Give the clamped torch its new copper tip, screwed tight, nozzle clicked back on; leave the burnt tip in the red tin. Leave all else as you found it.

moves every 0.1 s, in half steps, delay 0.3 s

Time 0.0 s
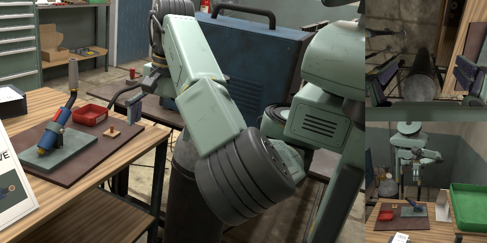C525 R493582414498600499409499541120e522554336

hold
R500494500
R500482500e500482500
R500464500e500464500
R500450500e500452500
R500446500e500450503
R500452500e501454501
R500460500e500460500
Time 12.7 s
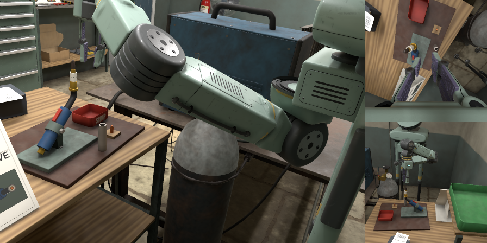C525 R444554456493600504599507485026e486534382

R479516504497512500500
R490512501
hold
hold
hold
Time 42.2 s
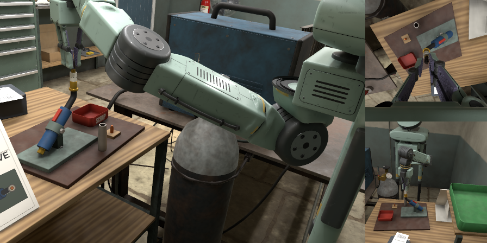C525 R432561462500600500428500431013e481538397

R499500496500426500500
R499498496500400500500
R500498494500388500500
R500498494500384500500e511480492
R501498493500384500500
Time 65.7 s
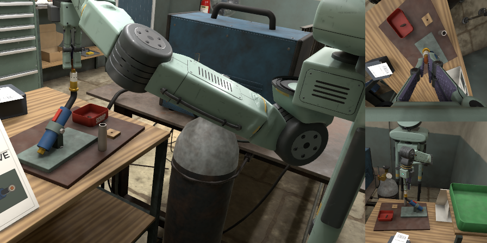C525 R431561461500600500546500411008e482537395

R501500501500544500500
R501500501500540500500
R501500501500540500500
R501500501500544500500
R503500503500570500500
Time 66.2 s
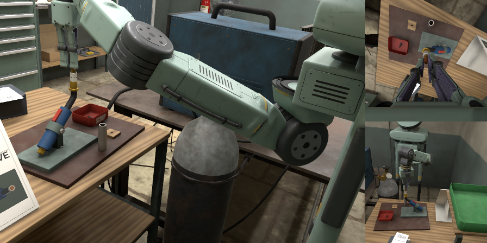C525 R431561461500600500479500402008e482536396

R504500504500592500500
R503500503500568500500
R501500501500528500500
hold
hold
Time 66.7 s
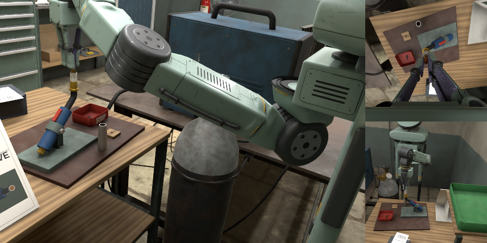C525 R431561462500600500429500430008e481538397

R500500500500494500506
R500500500500482500500
R499500499500446500500
R497500494500408500500
R499500493500390500500
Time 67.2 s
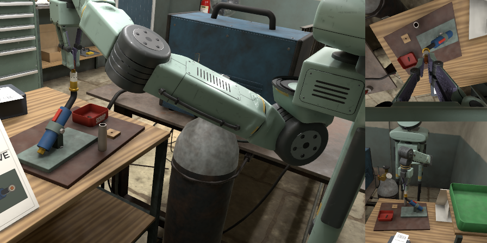C525 R431561462500600500429500429011e481538397

R499500493500384500500
R500500494500386500500
R500500494500386500500
R503498494500384500500
R503498494500384500500
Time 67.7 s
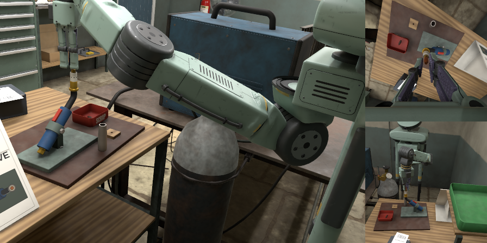C525 R431561461500600500505500400015e482536395

R504500496500386500500
R506500497500386500500
R506500497500386500500
R507500499501384501500
R506500500500386500500e518474493
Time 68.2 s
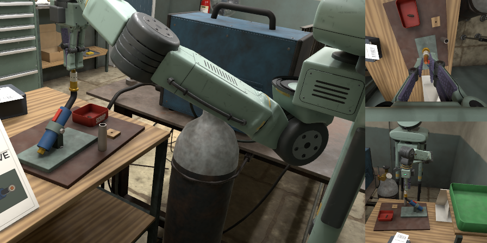C525 R432561460500600499592500462015e484531393

R507500501501386499500
R506498503500386500500e504494499
R504500504500386500500
R503500506500384500500e499504501
R503500506500384500500e499504501
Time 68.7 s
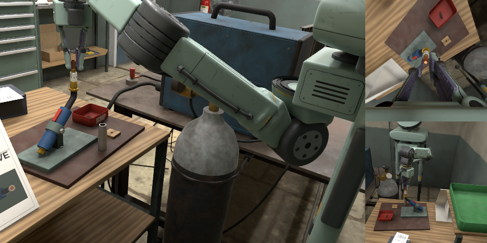C525 R434561460500600500581500559015e487526392

R503500506500384500500
R500500506500384500500e499502504
R499500507500386500500
R499500507500384500500e500498506
R497500506500384500500e497502506
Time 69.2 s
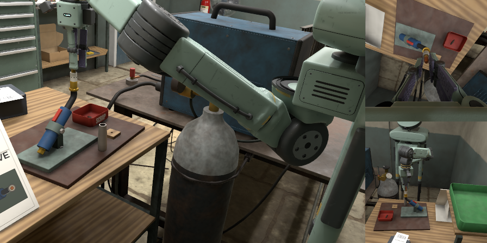C525 R434561461500600500501500600015e487526393

R496500504500386500500
R494500503500384500500e497504506
R494498503500384500500e497504506
R493500501500384500500
R493502501500392500500
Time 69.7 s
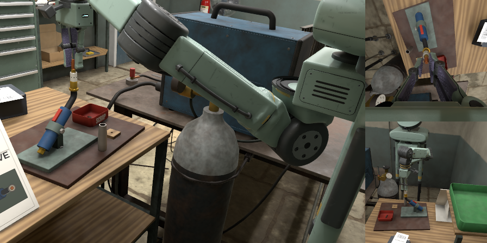C525 R433561463500600500415500553015e487526394

R497500500500430500500
hold
hold
hold
R500500500500506500493
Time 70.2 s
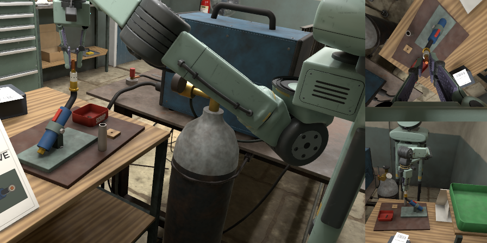C525 R432561463500600500404500473015e488525396

R500500500500514500500
R501500499500528500500
R503500500500546500500
R506500500500576500497
R507500499500602500500
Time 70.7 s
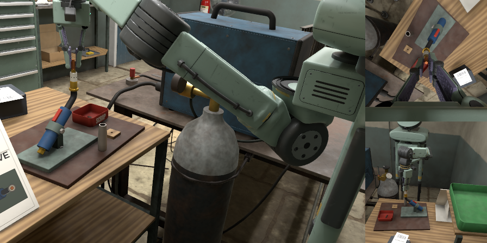C525 R432561463500600500401500483009e488525396

R508500497500616500500
R507500496500620500500
R507500496500620500500
R506500494500622500500
R504500493500620500500
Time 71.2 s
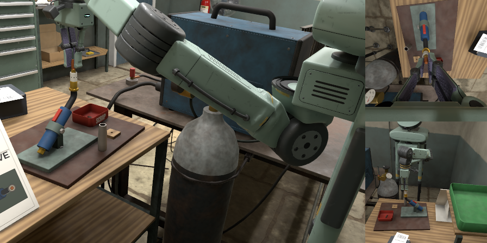C525 R433561462500600500417500555009e486528394

R504500493499620499500
R501500493499620499500
R501500493499620499500
R499500493500622500500
R499500493500622500500
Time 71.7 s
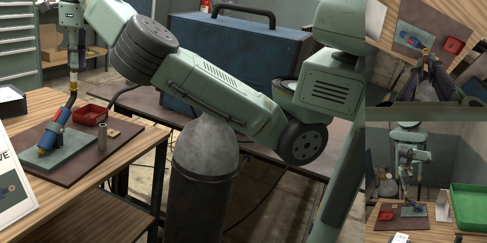C525 R434561461500600500509500600009e484533393

R497500494500618500500e497504500
R496500496499620499500
R494500497499620499500
R496500499500620500500
R494500500500620500500e504490501
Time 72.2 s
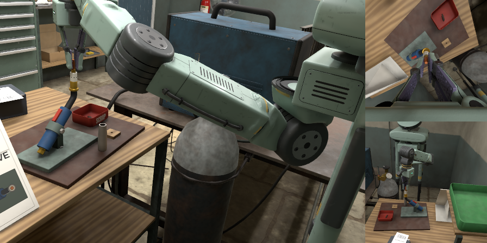C525 R433561460500600500596500529009e482536393

R496500501500622500500
R496500501499620501500
R497500503500620500500
R499500504500622500500e499500507
R499500504500620500500e503490506
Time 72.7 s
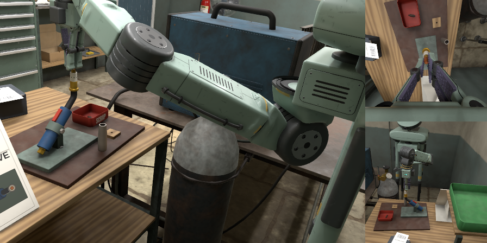C525 R432561460500600501579500439009e482536394

R500500506499620501500
R501500507499618501500
R503500506500620500500
R504500504500612500500
R503500503500574500500
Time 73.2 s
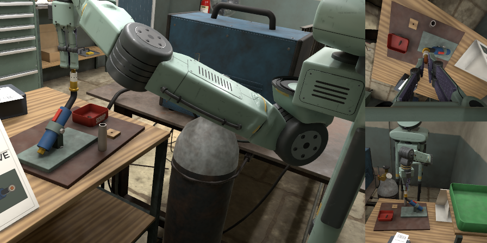C525 R431561461500600500483500401009e482537396

hold
hold
hold
R500500500500494500506
R500500500500482500500
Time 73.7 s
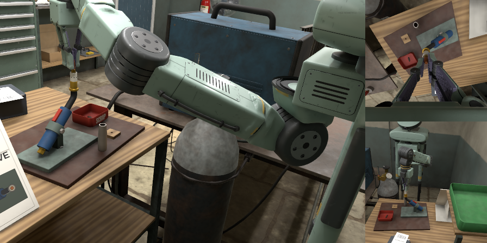C525 R431561462500600500427500431009e481539397

R500500497500446500500
R497500494500408500500
R497500494500390500500
R497500494500384500500
R500500494500386500500
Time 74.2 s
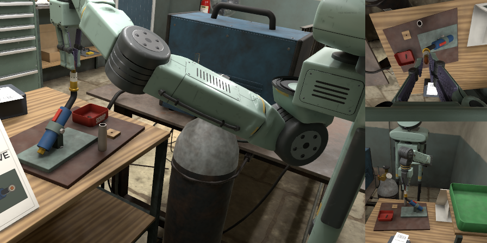C525 R431561462500600500447500415015e481538396

R501498493500386500500
R501500493501386499500
R503500494501384499500
R504500496500384500500
R506500497500386500500
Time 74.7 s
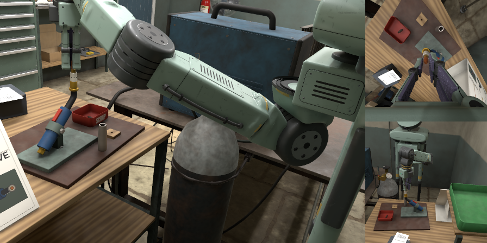C525 R431561460500600500545500411015e482535395

R507498499500386500500
R507498499500382500500
R507500501500384500500e516476493
R506500500500384500500
R506500503500386500500
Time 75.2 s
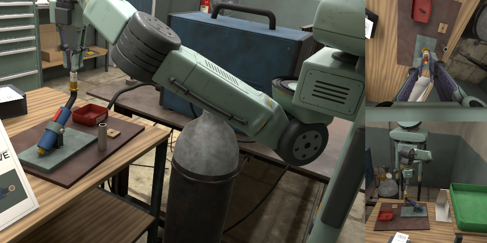C525 R433561460500600500600500492015e485531393

R506500503500384500500e503494500
R504500504500384500500
R503500506500384500500e499504501
R501500507500386500500e499506501
R499500507500386500500
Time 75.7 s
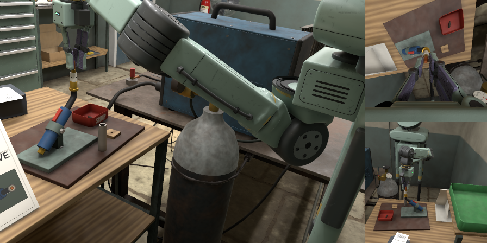C525 R434561460500600500558500581015e487526392

R499500507500386500500e497502506
R499498507500384500500
R497500506500386500500e500498506
R496500504500386500500e497504506
R494500503500382500500
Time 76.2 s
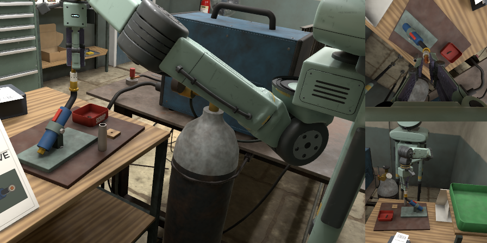C525 R434561462500600500461500592015e487526393

R494502503500384500500
R494500500500386500500
R494498500500392500500
R494500500500428500500
R499500501500472500500
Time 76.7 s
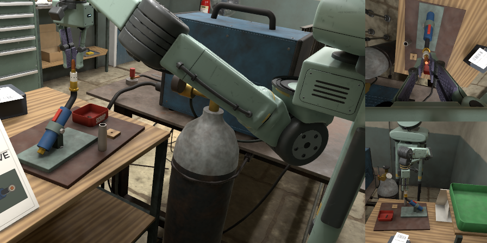C525 R433561463500600500400500505015e488524395

hold
hold
R501500499500508500493
R501500499500514500500
R501500499500528500500
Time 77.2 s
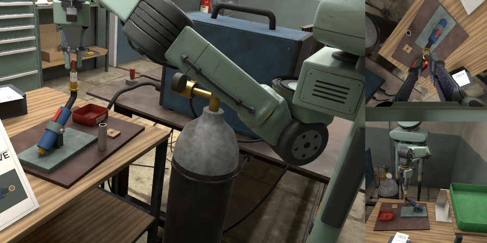C525 R432561463500600500404500473015e489523396

R504500501500546500500
R506500500500576500497
R507500499500602500500
R507500499500618500500
R508500497500620500500
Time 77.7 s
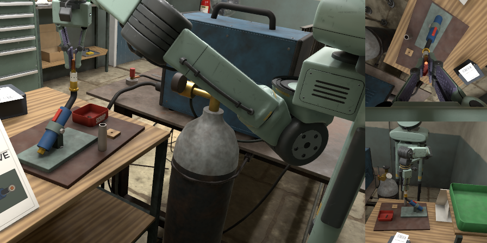C525 R432561463500600500400500499009e488524396

R507500496500620500500
R506500494500622500500
R506500494499620499500e487528496
R504500493499620499500
R501500493500622497500
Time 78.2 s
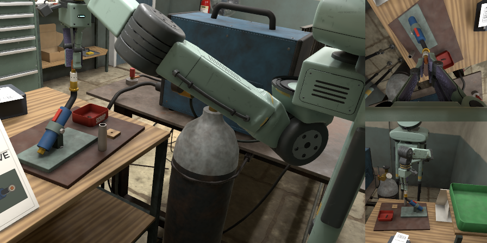C525 R434561462499600500458499591008e486529393

R501500493500620497500
R500500492500622500500
R499500493500622500500
R497500494499618499500
R496500496499620499500e499504504
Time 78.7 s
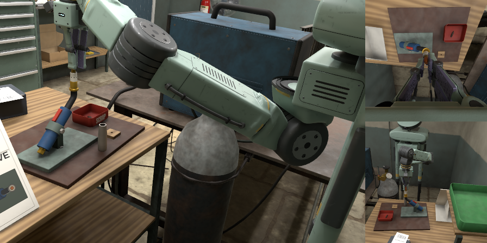C525 R434562460500600500560500580009e483535392

R496500496500622500500e501496501
R494500497500620500500
R494500500499620499500
R496500501499622499500e497504508
R496500501499622501500e503492503
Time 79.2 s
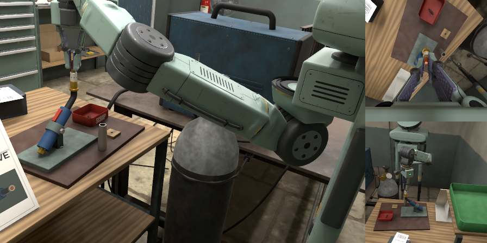C525 R432562460500600501600500498009e482536393

R497500503499616501500
R499500501500590500500
R499500501500560500500
R500500500500544500500
R500500500500540500500
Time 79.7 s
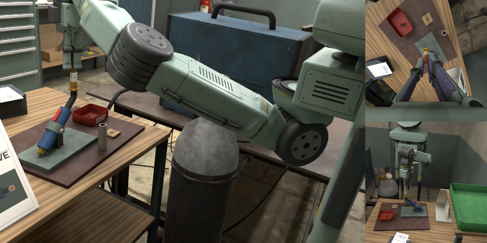C525 R431562461500600500544500410009e482537395

R500500500499540499500
R501500501499544499500
R500500503500570500500e503488503
R501500504500600500500
R503500506500618500500
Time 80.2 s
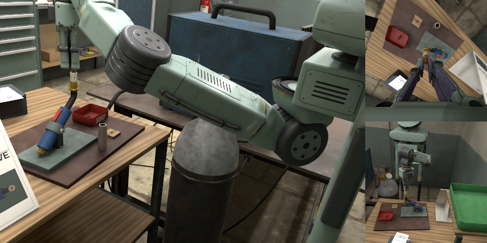C525 R431562461500600500511500401009e481538396

R504500504500614500500
R503500503500574500500
R501500501500530500500
hold
hold
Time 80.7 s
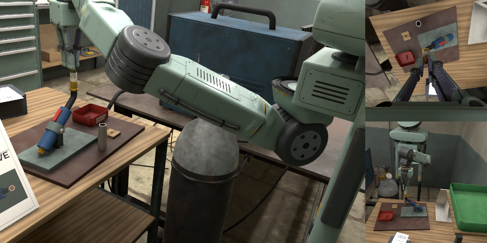C525 R431562462500600500429500430009e481538396

R500500500500492500506
R500500500500480500500
R500500497500446500500e506488494
R497500494500410500500
R497500494500388500500
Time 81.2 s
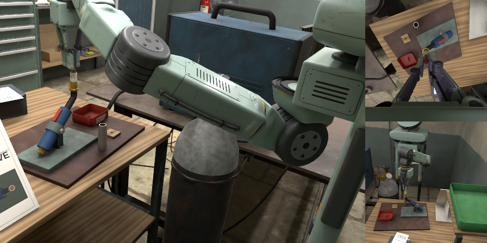C525 R431562462500600500429500429011e481538396

R497500494500384500500
R499500493500384500500
R501498493500384500500
R504498493500386500500
R504500496501384499500
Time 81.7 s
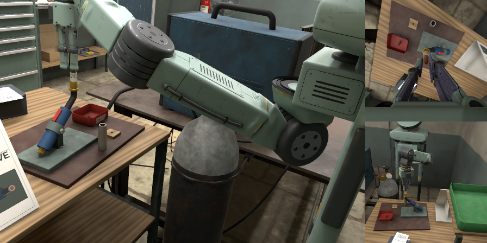C525 R431562461500600500505500400015e482535395

R504500496500382500500
R504500496500384500500
R506500497500386500500
R507500499500386500500
R507500501500386500500
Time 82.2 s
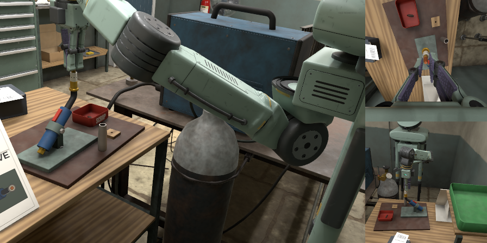C525 R432562460500600499588500453015e484531393

R506500503500384500500
R506500503500384500500e506494497
R506500503500384500500
R504500504500384500500e496506499
R503498506500384500500
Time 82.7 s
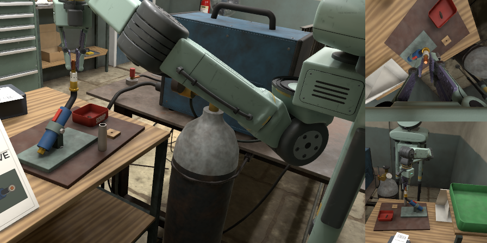C525 R434562460500600500586500551015e487527392

R501500507500384500500e497504503
R500500506500384500500e499502504
R499500507500384500500
R497500506500382500500e499504504
R497500506500384500500
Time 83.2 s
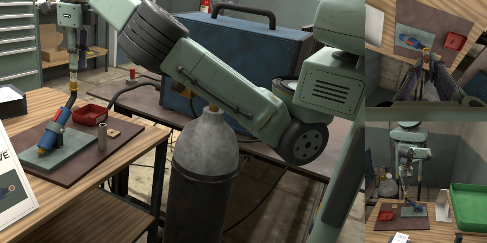C525 R434562461500600500492500600015e487527393

R496502504500386500500e500498506
R496500504500384500500e497502506
R494498503500384500500
R493500501500386500500
R494500500500392500500
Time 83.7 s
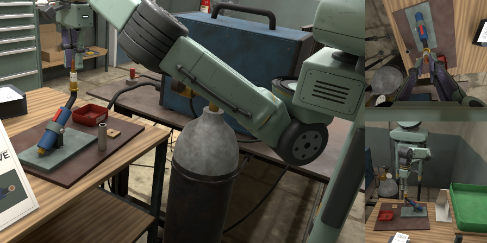C525 R434562462500600500415500553015e487526394

R497500500500430500500
R497500500500470500500
hold
hold
R501500499500504500485
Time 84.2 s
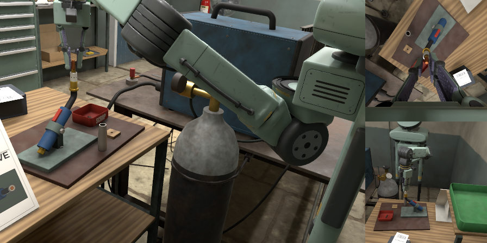C525 R432562463500600500403500474015e488524395

R501500499500510500500
R500500500500516500500
R503500500500524500500
R504500501500538500500
R504500501500554500500
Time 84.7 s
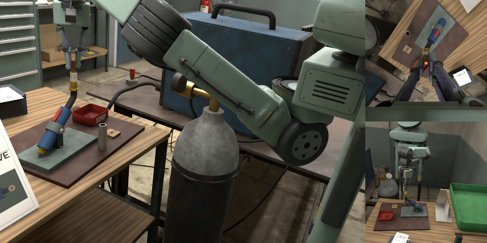C525 R432562463500600500403500478009e488524395

R506500500500580500500
R507500499500604500500
R507500499500614500500e486526494
R507500496500620500500
R507500496500620500500
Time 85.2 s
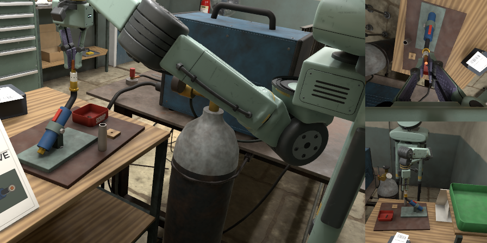C525 R433562463500600500404500527008e487526395

R506500494500620500500
R506500494499618499500
R504500493499620499500
R501500493500622500500
R501498493500622500500
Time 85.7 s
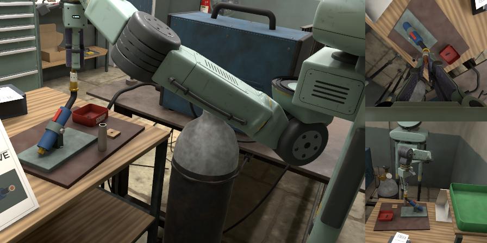C525 R434562462500600500474500597008e484531393

R500498494499618499500
R499500493499616499500
R497498494500606500500
R499498496500596500500e503494500
R499498496500586500500
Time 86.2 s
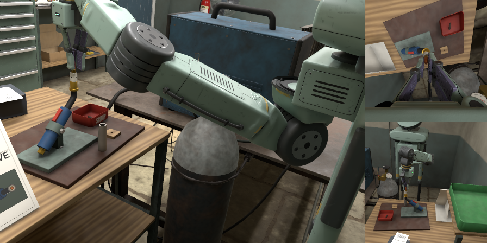C525 R433562460500600500571500570008e482536393

R497498497500578500500
R499498499499570499500
R497498500500564500500
R499500501500552500500
R500500500500542500500
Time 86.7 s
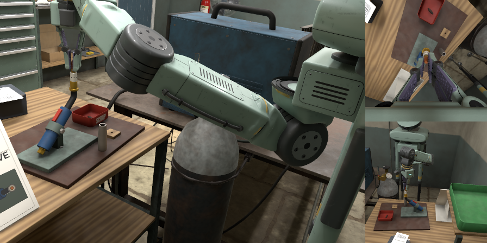C525 R432562459500600500600500494008e482537393

R501500501500526500500
hold
hold
R503500500500500500512
hold
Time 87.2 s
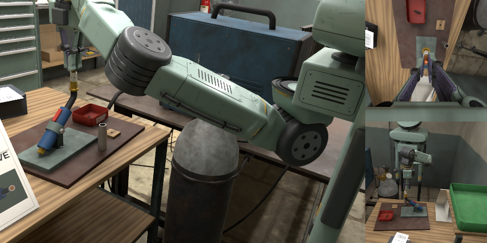C525 R432562459500600500594500465008e481538393

hold
hold
R499496501
R500482500
R500464500
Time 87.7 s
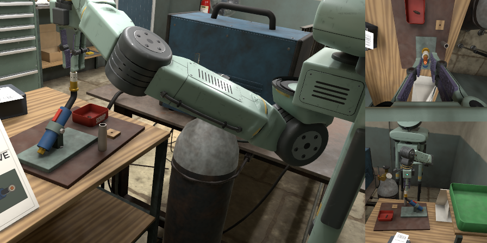C525 R432562459500600500593500464020e482538393

R503454500500494500500
R508454497500488503536
R520466491501482504500
R531484489504476507500
R544508484506464508500e517494432
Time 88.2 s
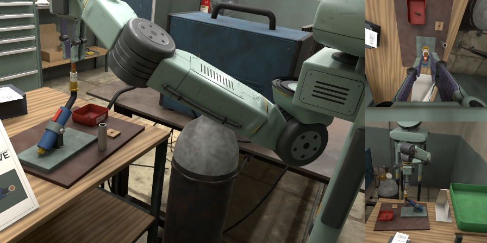C525 R433555459500600500594500467020e482535396

R557528480508452511500
R568548477513434513500
R569564476518420516500
R566574479524412516500
R564582479530408516500
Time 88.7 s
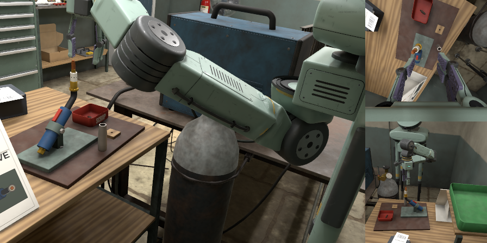C525 R443555456490599504600510498057e487532384

R558586482535410513500
R549590484535416510500
R535594490533428507500e527530448
R518582496527446504500
R503566500520464503500
